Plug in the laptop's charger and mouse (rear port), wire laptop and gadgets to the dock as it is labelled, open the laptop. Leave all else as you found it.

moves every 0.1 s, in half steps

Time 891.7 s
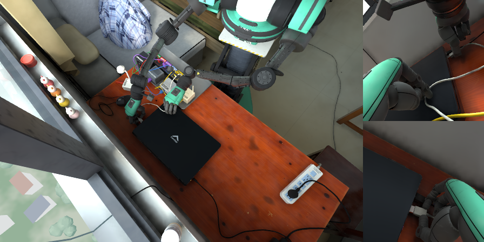C566 R438717346518598487429504430003t516535606i518561608m507545562r490544555l478542551e472670451 L474709357474590465553544573000t513440616i521457623m503451624r488453621l473451609e582667372

R503508497500506506500
R503508497498502506500
R504508495505500497500 Lt509472476i497522485m502513492r500496500l500498500
R502506494511500491500 Lt507476482i498518487m502511493l500496500
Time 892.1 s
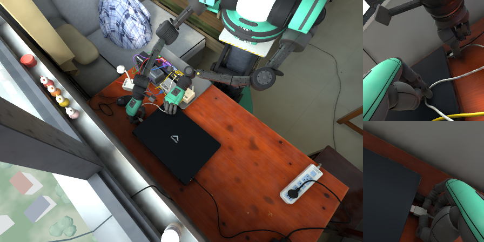C566 R438717346515598487427502432003t516535606i518561608m507545562r490544555l478542551e472670451 L474709357474590465553544573000t513440616i521457623m503451624r488452621l473451609e582667372

R504506493506500494500 Lt508474480i497523485m502514493r500501500l499500500
R504506495497498501500 Lt509472477i497525484m502516492l500501500
Ll500502500
R504506495t506524482i507471475 Lt509472476i496525484r500501500
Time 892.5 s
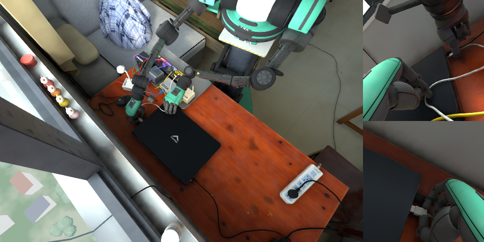C566 R438717346516598488427504432003t516535606i518561608m507545562r490544555l478542551e472670450 L474709358474590465553544573000t513440616i521457623m503451624r487453621l472451609e582667373

hold
hold
R502506494497500503500
R501504496494500506500
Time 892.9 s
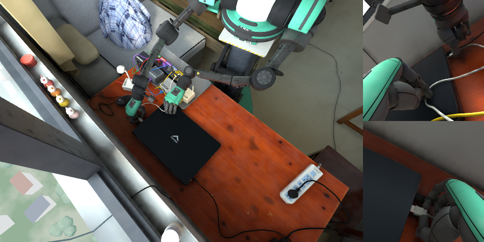C566 R438717346515598487427503432003t516535606i518561608m507545562r490544555l478542551e472670451 L474709358474590465553544573000t513440616i521457623m503451624r487453621l472451609e582667373

R501504496494500506500 Lt509472476
hold
R502502494500498500500
R502502494503498497500
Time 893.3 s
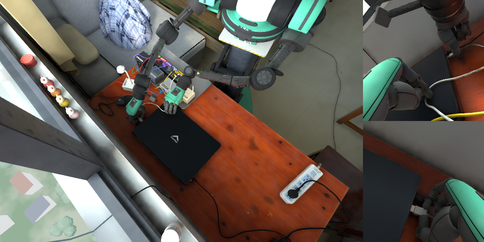C566 R438717346513598484427498432003t516535606i518561608m507545562r490544555l478542551e472671453 L474709358474590465553544573000t513440616i521457623m503451624r487453621l472451609e582667373

R504502495503500499500
R504504495499500502500
R504506495495500503500
R502506492495500503500
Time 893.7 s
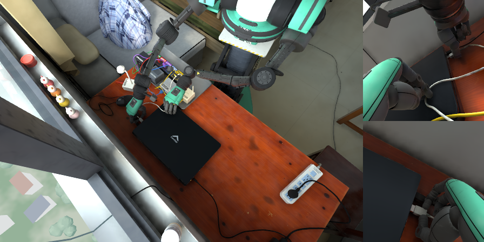C566 R438717346512598484427498432003t516535606i518561608m507545562r490544555l478542551e472672453 L474709358474590465553544573000t513440616i521457623m503451624r487453621l472451609e582667373

R502504492500500500500
R502502492503498497500
hold
hold
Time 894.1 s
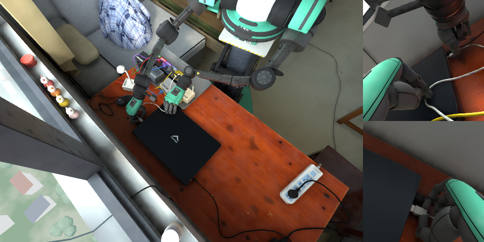C566 R438717346513598484427499432003t516535606i518561608m507545562r490544555l478542551e472671453 L474709358474590465553544573000t513440616i521457623m503451624r487453621l472451609e582667373

hold
R504504493
R505504491
hold
R505506489503500499500
R507506490500500500500
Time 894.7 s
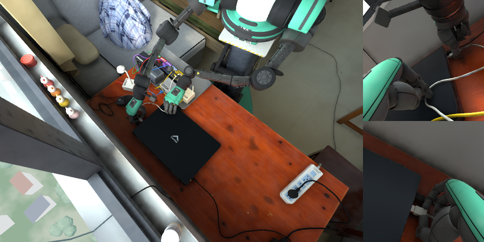C566 R438717346513598485427499432003t516535606i518561608m507545562r490544555l478542551e472671452 L474709358474590465553544573000t513440616i521457623m503451624r487453621l472451609e582667373

hold
R507506490
hold
hold
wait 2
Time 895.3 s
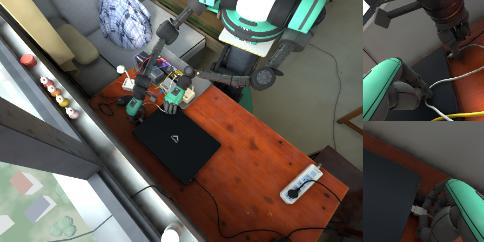C566 R439717346512598484426498432003t516535606i518561608m507545562r490544555l478542551e472672453 L474709358474590465553544573000t513440616i521457623m503451624r487453621l472451609e582667373

R508506488
R510506488
R510506487503498499500
hold
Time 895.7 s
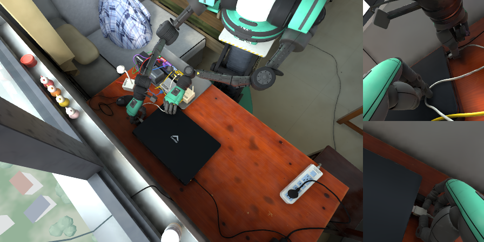C566 R439717346512598485427499432003t516535606i518561608m507545562r490544555l478542551e473671452 L474709358474590465553544573000t513440616i521457623m503451624r487453621l472451609e582667373

R510506488
R512506489498498499500
R512506487
hold
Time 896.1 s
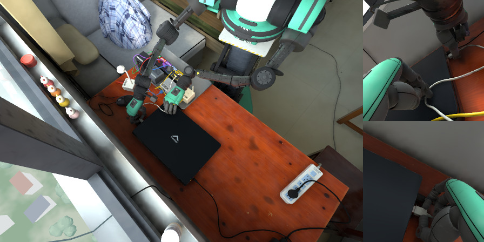C566 R439717346512598484427498432003t516535606i518561608m507545562r490544555l478542551e473672452 L474709358474590465553544573000t513440616i521457623m503451624r487453621l472451609e582667372

Rt507525483
hold
hold
R513506485
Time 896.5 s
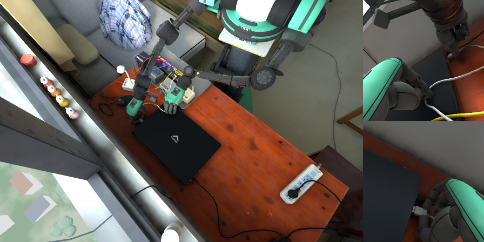C566 R439717346512598484427498432003t516535606i518561608m507545562r490544555l478542551e473672452 L474709358474590465553544573000t513440616i521457623m503451624r487453621l472451609e582667372

hold
R515506484503500499500
hold
R516506482t506526480i507472478
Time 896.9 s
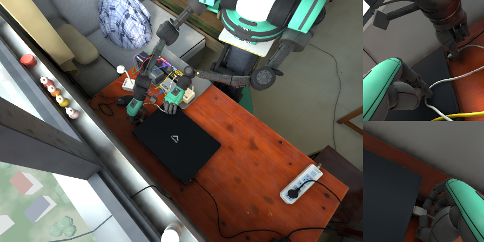C566 R439717345512598485426499433004t516534606i518560608m507545562r490544555l478542551e473671451 L474709358474590465553544573000t513440616i521457623m503451624r487453621l472451609e582667372

R518506483498496499500
R518508483
R518508483501498498500
hold
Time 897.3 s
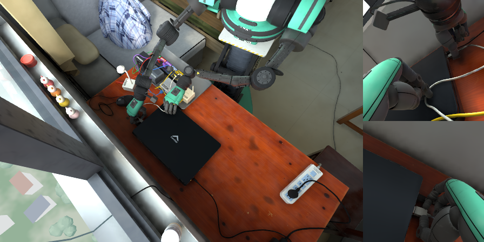C566 R439717345512598484426498433003t515535606i518561608m507545562r490544555l478542551e473672451 L474709358474590464553544573000t513440616i521457623m503451624r487453621l472451609e582667372

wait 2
L503530497
R519508481 L503534497
L503536497
L501538496
R521508479
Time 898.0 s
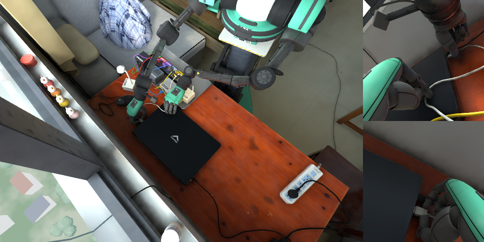C566 R439717345512598484426498433003t515535606i518561608m507545562r490544555l478542551e473672451 L474709358474590464553544572000t513440616i521457623m503451624r487453621l472451609e582667373

R521508479498496499500
R522508477501496498500
L503538497
R510510487
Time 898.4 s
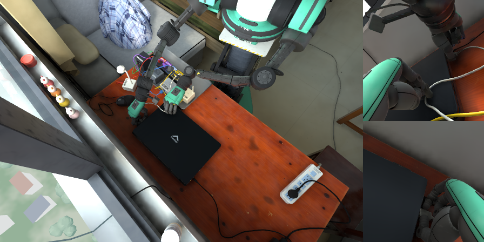C566 R441717343512598484426498432003t516535605i518561608m507545562r490544555l478542551e474672450 L474709358473590464553544572000t513440616i521457623m503451624r487453621l472451609e582667373

R508512488500498500500
hold
R508512488501498498500
hold
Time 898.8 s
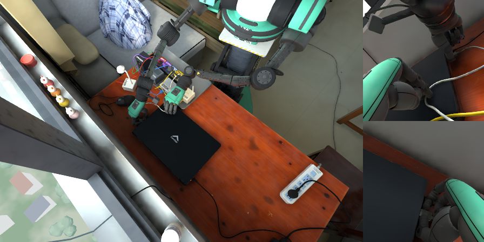C566 R441717343512598483427497432003t516535605i518561608m507545562r490544555l478542551e474672450 L474709358473589464553545572000t513439616i521457623m503451624r487453621l472451609e582667373

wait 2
R505508491t503514492i504483490
R502506494t501500500i500499500
R501504496t500499500i500501500
R499502496t500498500i500502500
